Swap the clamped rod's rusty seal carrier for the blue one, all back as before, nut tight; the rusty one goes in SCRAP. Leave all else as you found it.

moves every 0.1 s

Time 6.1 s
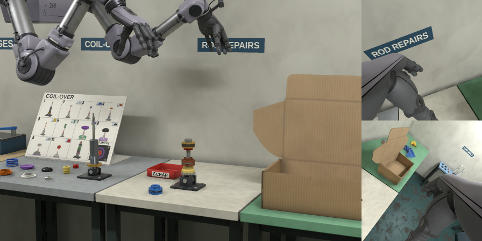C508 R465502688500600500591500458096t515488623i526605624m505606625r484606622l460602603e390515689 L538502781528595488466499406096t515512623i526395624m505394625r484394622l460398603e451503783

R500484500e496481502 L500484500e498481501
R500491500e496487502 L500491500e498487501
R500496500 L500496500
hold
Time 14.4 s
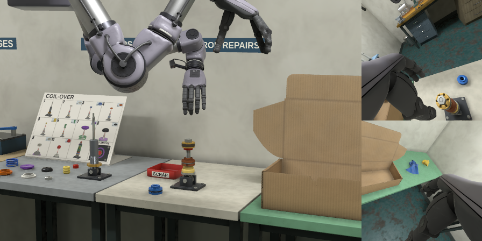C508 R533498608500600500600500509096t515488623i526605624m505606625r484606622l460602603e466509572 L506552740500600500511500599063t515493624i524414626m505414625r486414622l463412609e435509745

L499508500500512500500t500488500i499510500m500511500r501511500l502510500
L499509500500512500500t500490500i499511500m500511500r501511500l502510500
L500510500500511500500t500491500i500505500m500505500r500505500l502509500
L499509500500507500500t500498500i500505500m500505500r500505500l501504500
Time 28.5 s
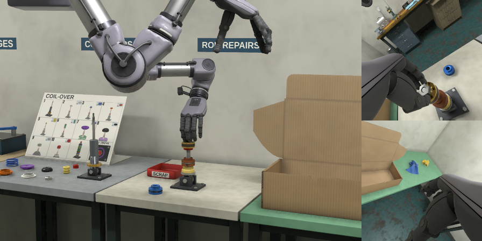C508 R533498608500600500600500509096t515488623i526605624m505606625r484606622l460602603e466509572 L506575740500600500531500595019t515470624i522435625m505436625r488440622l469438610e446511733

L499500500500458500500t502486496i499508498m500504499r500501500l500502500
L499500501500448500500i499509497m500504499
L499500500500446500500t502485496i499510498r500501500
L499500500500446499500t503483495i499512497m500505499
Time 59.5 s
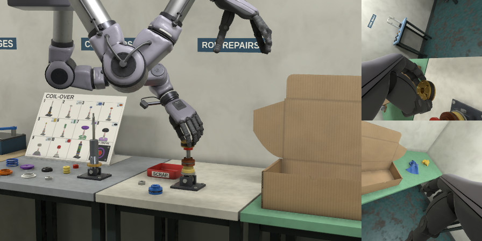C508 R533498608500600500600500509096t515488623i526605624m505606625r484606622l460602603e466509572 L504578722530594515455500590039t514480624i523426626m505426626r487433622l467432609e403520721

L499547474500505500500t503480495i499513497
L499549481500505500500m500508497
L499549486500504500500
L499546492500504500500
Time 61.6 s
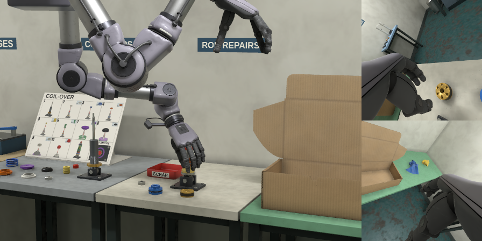C508 R533498608500600500600500509096t515488623i526605624m505606625r484606622l460602603e466509572 L503592715521597508465500594040t515479624i523424626m505425626r487425622l466424609e413522717

L503458529496500509500
L503461534496500510500
L504466538496500510500
L504474539497500509500
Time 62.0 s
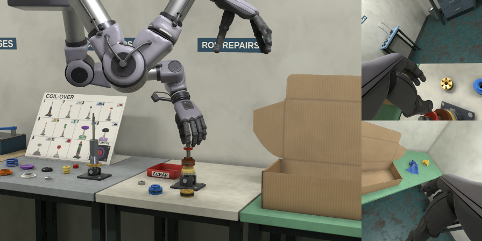C508 R533498608500600500600500509096t515488623i526605624m505606625r484606622l460602603e466509572 L504575729508600503465500594042t515481624i523425626m505425626r487425622l466424609e418517734

L503489533497500507500
L501504524498500505500
L500519511
L500527503t500498500i500504500m500503500r500503500l501503500
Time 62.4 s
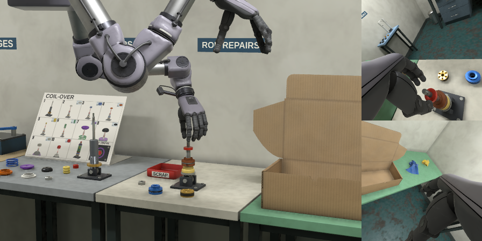C508 R533498608500600500600500509096t515488623i526605624m505606625r484606622l460602603e466509572 L505576740500600500465500594042t515481624i523425626m505425626r487425622l466424609e424514741

L501523499t500494500i499507500m500506500r501506500l501506500
L500515500t500491500m500509500r501509500l502509500
L500507500t500491500i499506500m500506500r500506500l501505500
Lt500496500i499506500m500503500r500506500l501505500
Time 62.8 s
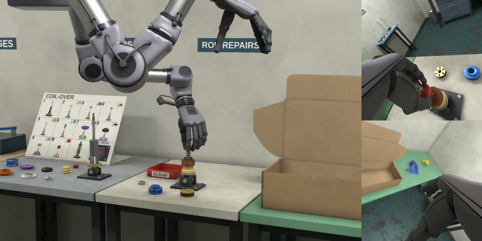C508 R533498608500600500600500509096t515488623i526605624m505606625r484606622l460602603e466509572 L505583739500600500465500594028t515474624i522431626m505432626r487433622l468432609e426514738

Lt500499499i500503499m500502499r500504500l501504500
Lt501491497i500506498m500504498r500505500l501505500
L500496500t502482495i499510497m500506498
L500484501t502481495i499510497m500506498
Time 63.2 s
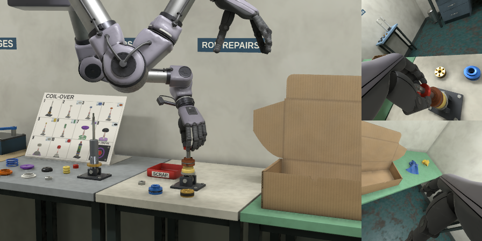C508 R533498608500600500600500509096t515488623i526605624m505606625r484606622l460602603e466509572 L505583739500600500465500594026t515473624i522433625m505432625r488438622l469437609e426515738

L499474501i499510497l500501500
L498471501t501483495i499511497m500507498
L492475502t501481495i499512497m500508498
L477486505t502480493i499513496m500509497
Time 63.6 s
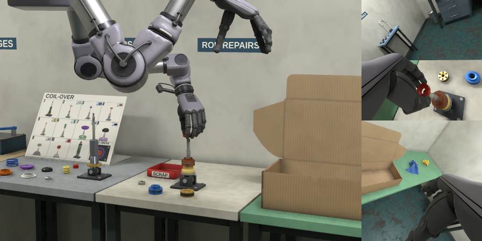C508 R533498608500600500600500509096t515488623i526605624m505606625r484606622l460602603e466509572 L504571740500600501465499594025t514472624i522433625m505432626r488439622l469438609e421512744

L463499508t503480494
L457510510
L455517510
L457523510
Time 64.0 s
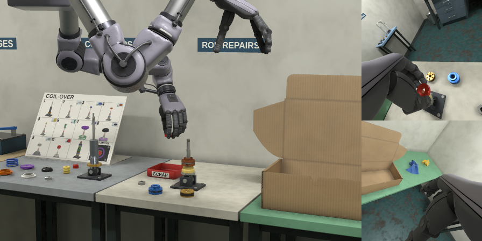C508 R533498608500600500600500509096t515488623i526605624m505606625r484606622l460602603e466509572 L486574744500600501465499594025t515472624i522433625m505432626r488439622l469438609e404506753

L459528509499500500500
L462533509
L466537508
L474542506
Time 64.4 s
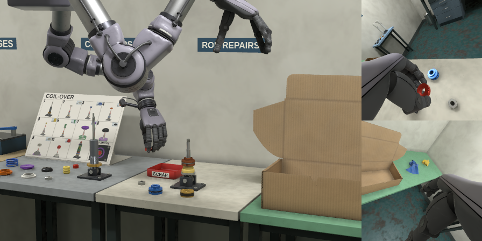C508 R533498608500600500600500509096t515488623i526605624m505606625r484606622l460602603e466509572 L470588748500600500465500594025t515472624i522433625m505432626r488439622l469438609e395503754

L482543504
L491537502
L496527501
L499513500
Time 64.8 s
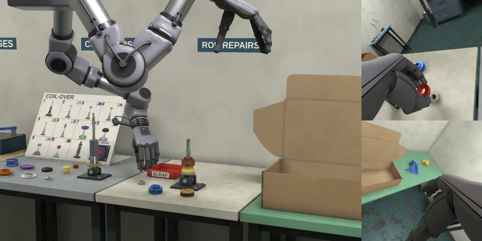C508 R533498608500600500600500509096t515488623i526605624m505606625r484606622l460602603e466509572 L465604749500600499465501594025t515472624i522433625m505432626r488439622l469438609e399509747

hold
L500500500
L500500500
L500503500
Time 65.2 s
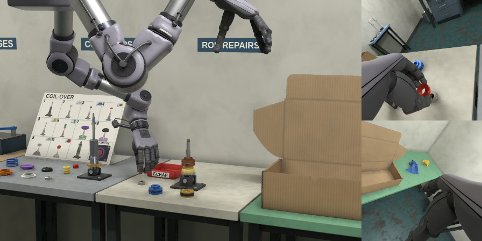C508 R533498608500600500600500509096t515488623i526605624m505606625r484606622l460602603e466509572 L465605749500600500465500594025t515472624i522433625m505432626r488439622l469438609e400510747

L500513501
L500521501t502486496i499508498m500506498
L501520500t500497500i500502500m500501500
L500514500t500501500i500499500m500499500
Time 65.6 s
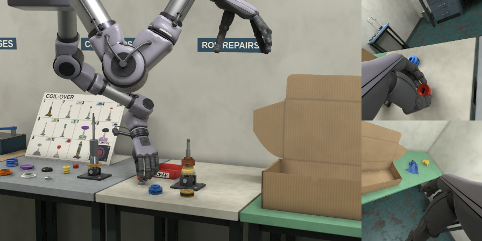C508 R533498608500600500600500509096t515488623i526605624m505606625r484606622l460602603e466509572 L465612750500600500465501594027t515474624i522433626m505432626r488439622l469438609e405512744

L500507500r500499500l500499500
L500502500t500500499i500499500m500499500r500498500l500498500
Lt500501500i500499500m500499500
Lt500503500i500496500m500496500r500496500l499496500
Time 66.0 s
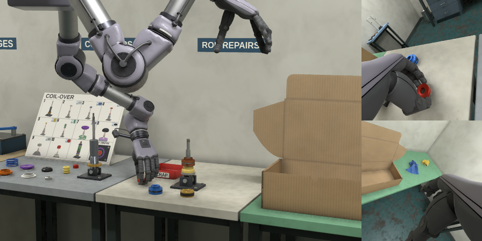C508 R533498608500600500600500509096t515488623i526605624m505606625r484606622l460602603e466509572 L465614749500600500465500594030t515475624i522431626m505430626r488437622l468436609e407513743

Lt500507500i501494500m500494500r499492500l498492500
L500498500t500501500i500499500m500499500l499494500
L500487501501500499500t500503500i500498499m500498499r499492500l498493500
L501473501501500498500t500504500i500496499m500496499r499492500l498492500
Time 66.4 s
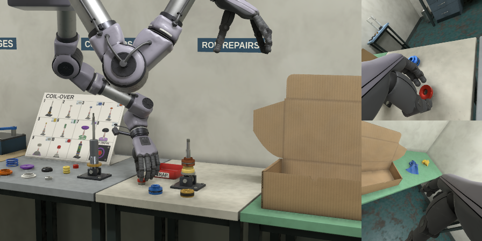C508 R533498608500600500600500509096t515488623i526605624m505606625r484606622l460602603e466509572 L465610750501600501465500594037t515479624i523428625m505426625r487428622l467428609e404512744

L505460499502500496500t500509500i501491500m500492500r499490500l498490500
L512452496502500493500r499492500l498492500
L519453494502500492500m500496500
L526455493503500492500
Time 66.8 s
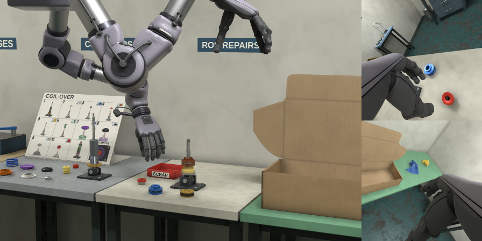C508 R533498608500600500600500509096t515488623i526605624m505606625r484606622l460602603e466509572 L471590748511599504465499594053t515487624i524419625m505419625r486419622l465418609e392504752

L533459491503500492500
L537464490502500492500
L541470490502500492500
L543475489503500492500
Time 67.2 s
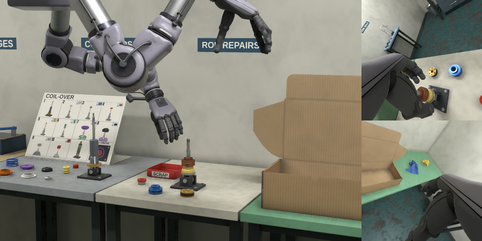C508 R533498608500600500600500509096t515488623i526605624m505606625r484606622l460602603e466509572 L488575744522597508465500594053t515487624i524419625m505419625r486418622l465418609e394504754

L545482488503500492500
L543489489503500492500
L532503492502500494500
L518517495
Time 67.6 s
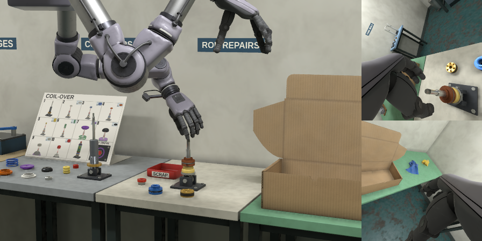C508 R533498608500600500600500509096t515488623i526605624m505606625r484606622l460602603e466509572 L504573740531594511465500594053t515487624i524419625m505419625r486418622l465418609e405512745

L506529498501500499500
L502534500
L499536500
L500534500t500497500i500501500m500501500r500501500l500501500
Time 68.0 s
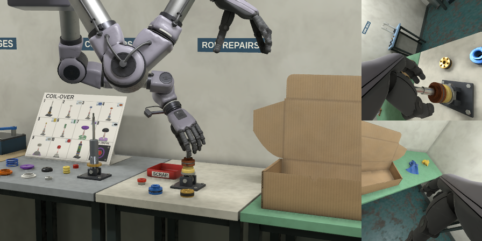C508 R533498608500600500600500509096t515488623i526605624m505606625r484606622l460602603e466509572 L505588739532594512465500594053t515487624i524419625m505419625r486418622l465418609e410516737

L499528500t500494500i500505500m500505500r500505500l501504500
L500518500i499508500m500508500r501508500l502508500
L499510500t500495500i500505500m500505500r500505500l501504500
Lt500496500i500505500m500505500r500505500l501504500
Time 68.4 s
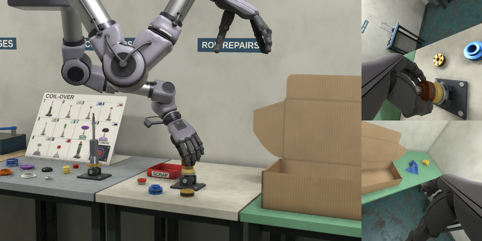C508 R533498608500600500600500509096t515488623i526605624m505606625r484606622l460602603e466509572 L505595739532594512465500594043t514482624i523425625m505425625r487425622l466424609e413517734

Lt501497500i500502500m500501500r500505500l501505500
Lt501487498i499507499m500503499
L500498501t502478495i499511497m500505498
L500487501t502475494i499513497m500507498
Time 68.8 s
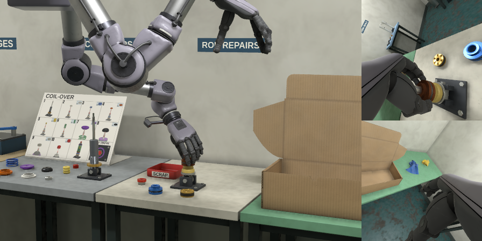C508 R533498608500600500600500509096t515488623i526605624m505606625r484606622l460602603e466509572 L505594739532594512465500594040t514479624i523425625m505425625r487430622l467429609e413517735

L501473500t503475494i499515497m500509498r500501500l500501500
L500462500t503476494r500502500l500502500
L500457500
L500457500
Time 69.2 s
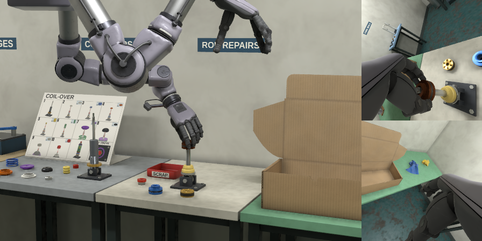C508 R533498608500600500600500509096t515488623i526605624m505606625r484606622l460602603e466509572 L505577739532594512465499594039t514479624i523426625m505425625r487431622l467431609e408515740

L500461502
L495477514499497500500
L489493529500493499500
L484507540500491499500
